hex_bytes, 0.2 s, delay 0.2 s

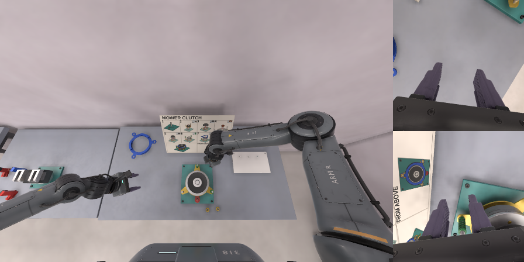R 84 790 144, 0 100 0, 37 0 -93, 36. L -320 743 23, 33 94 12, 34 0 -94, 55. Base. Head 0 67. Camera 901, 0 92 39, 100 0 0

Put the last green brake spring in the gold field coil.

A638368148008008009F080080080080080080068F800800800800800
